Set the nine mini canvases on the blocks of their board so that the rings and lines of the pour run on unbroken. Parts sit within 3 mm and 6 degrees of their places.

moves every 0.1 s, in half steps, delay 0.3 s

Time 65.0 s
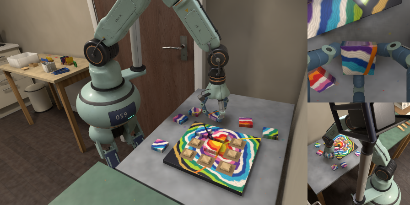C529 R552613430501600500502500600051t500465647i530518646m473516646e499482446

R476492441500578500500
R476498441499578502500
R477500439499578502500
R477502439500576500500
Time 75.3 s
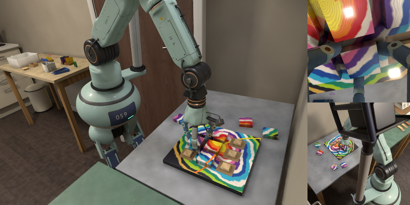C529 R525618397500600500402500481056t500464646i531518647m469518647e488484428

R500490500t500495500i504502500m496503500
R499476502m496502500
R502460516i502501500
R506450536500498500500
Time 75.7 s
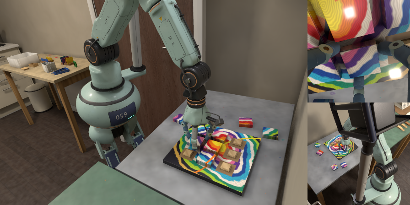C529 R526617397500600500402500481063t500460647i534520647m466520647e487483428

R510462566500496500500
R514480592500494500500
R518494607500492500500
R518500607502490501500
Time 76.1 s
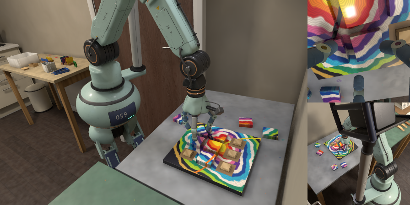C529 R527609404501600500402501480067t500458647i536521647m464521647e484476435

R518502607502492501500
R518500607502492501500
R518502607502490501500
R517508599500492500500
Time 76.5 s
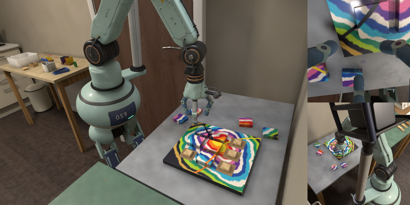C529 R530608427500600499403500474067t500458647i536521647m464521647e486472445

R515526585501492498500
R509540563503494499500
R506540536502496501500
R502530514502496501500
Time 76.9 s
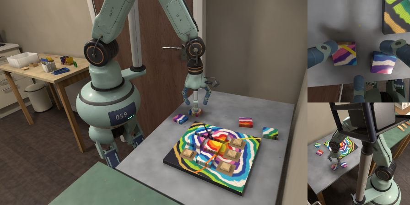C529 R534610448500600499405500468067t500458647i536521647m464521647e491472455

R499516502
R498506499501500498500
hold
hold
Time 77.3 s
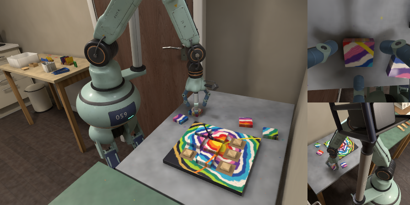C529 R535617453500600500406500465067t500458647i536521647m464521647e496476456

R503512499
R503524497
R501526498499500502500
R500518500
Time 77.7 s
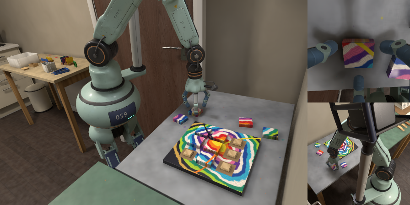C529 R535618453501600500406501465067t500458647i536521647m464521647e497477455

R500510500
R500504500
hold
hold
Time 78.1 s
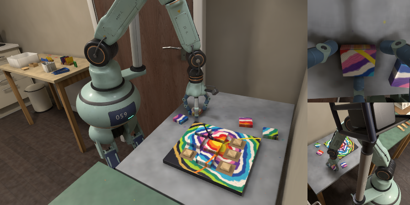C529 R535622453500600500406500465067t500458647i536521647m464521647e500480455

Rt500505500i496497500m505497500
R500500500501498498500
Rt500505500i496497500
Rt500505500i495497500m505497500
Rt500501500i499499500m505497500
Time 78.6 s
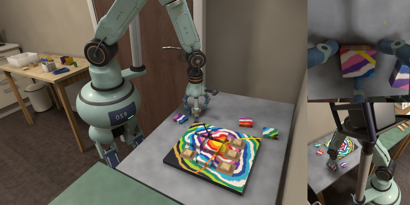C529 R535622453500600500406500465061t500462647i534519647m467519647e500480455

Rt500502499i497498499m504498499
Rt500504499i494496498m505497498
Rt500505499m503498498
R499498502t500506499i494496499m504498499
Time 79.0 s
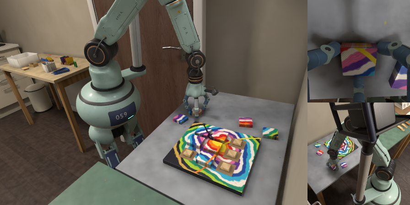C529 R535622453501600500407501464055t500463647i532518647m471517647e499480455

R499492502m503498499
R500480500500492500500
R501470498500482500500i495495498
R504458491500464500500
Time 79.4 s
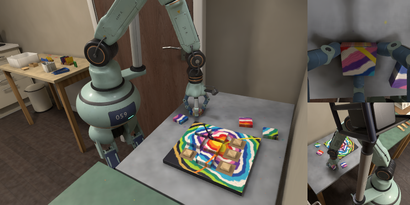C529 R535622453501600500407501464053t500465646i530518647m471517646e499479455

R508448482499448502500
R512452468499434502500
R517466457500426500500
R521482448500424500500
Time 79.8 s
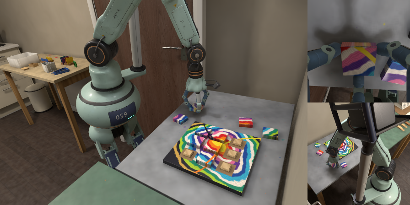C529 R536613451500600500418500442053t500465646i530517646m471517646e493474455

R523492443500422500500
R523498443500424500500
R524500441498422499500
R523500443498422499500
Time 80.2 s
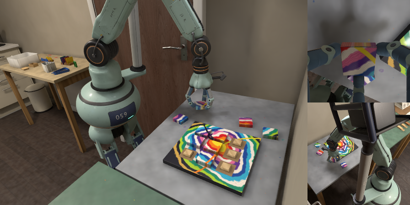C529 R540608441500600501462501408052t500465646i530517646m471517646e491474451

R523500444498422499500
R523500443498422499500
R523500443497422501500
R523500443497422501500
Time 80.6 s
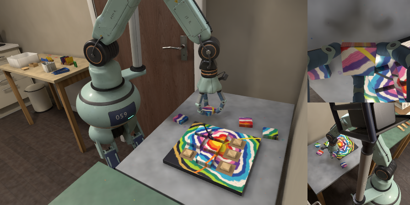C529 R545608428500600501519501402052t500465646i530517646m471517646e493477446

R523500443498422499500
R523500443500420500500
R523500443500420500500
R525500443498422499500
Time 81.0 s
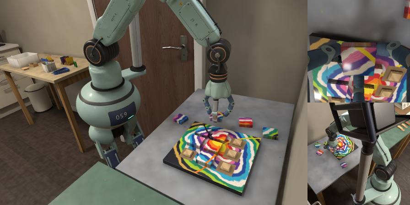C529 R550608416500600500570500429052t500465646i530517646m471517646e495482440

R523502444498424499500
R523502444498422499500
R523506444498422499500
R521512452500432500500
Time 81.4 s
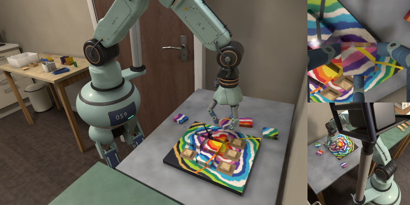C529 R555608403500600500598500480052t500465646i530517646m471517646e498488435

R515518461500442500500
R508518477498458499500
R504514491498474499500
R501508498498488499500
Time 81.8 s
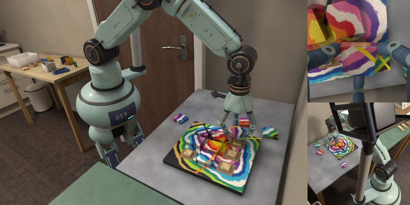C529 R560610393500600501595500531052t500465646i530517646m471517646e501496429

hold
Ri496495499m502498500
R500500500500500500500
R500502500
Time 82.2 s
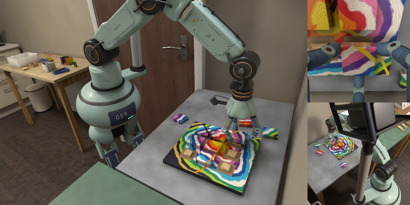C529 R560612391500600500591500542052t500465646i530517646m471517646e501498429

R500512500500498500500
R500522500
R500524500
R500520500
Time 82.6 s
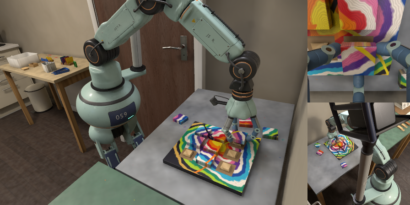C529 R560613391500600500590500543053t500465646i530517646m471517647e501498429

R500514500
R500510500
hold
hold
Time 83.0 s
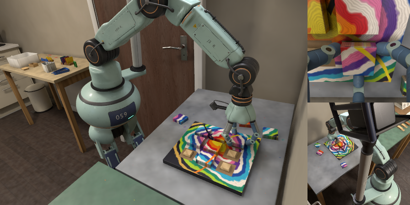C529 R560618391500600500590500543052t500465646i530517646m471516647e503500428

hold
Rt500503499i498497499m501499499
Rt500501500i500499500m499500500
Rt500498500i502501500m498501500
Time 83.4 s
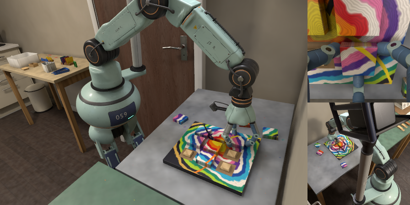C529 R560618391500600500590500543053t500465647i531518647m471516647e503501428

Rt500496500i503502500m496502500
R500490500t500493500i505503500m493504500
R501478503m494504500
R505462509t500498500i502501500
R513452521
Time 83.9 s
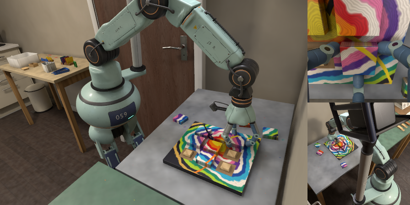C529 R560618391500600500590500543059t500461647i534519647m469517647e503500428

R527460547
R541478571501498503500
R548492580
R548498580500498500500
